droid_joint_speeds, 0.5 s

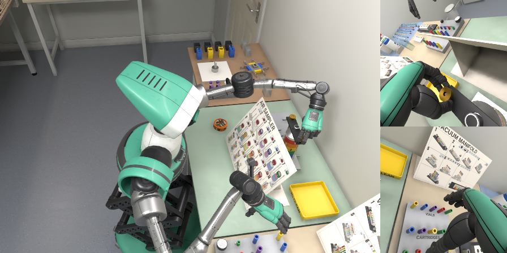R joints 87 60 -46 122 -110 101 -129, 475 -213 248, 0 0 -100, 100 0 0, 96, tips 15 -12 123, 21 106 124, 4 106 125, -13 107 122, -28 104 102. L joints 110 34 -85 47 127 -98 -76, 595 215 222, -1 -1 -100, 13 99 -1, 22, tips 15 -27 125, 23 -65 125, 6 -64 126, -10 -43 56, -22 -41 51. Torso joints 217. Base. Camera 336 -745 1188, -16 67 -72, 97 25 2

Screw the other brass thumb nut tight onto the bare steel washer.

[0.01, -0.01, 0.00, 0.00, 0.00, 0.01, 0.00, 0.00, 0.000, 0.000, 0.000, 0.000, 0.000, 0.000, 0.000, 0.000, 0.000, 0.000, 0.000, 0.000, 0.000, 0.000, 0.000, 0.13, 0.51, -0.16, 0.90, -0.27, 0.79, 1.30, 0.71, -0.002, 0.043, 0.011, 0.003, -0.020, 0.004, 0.000, -0.022, 0.007, 0.000, 0.000, 0.000, 0.000, 0.000, 0.000, -0.003, 0.000, 0.000, 0.000]
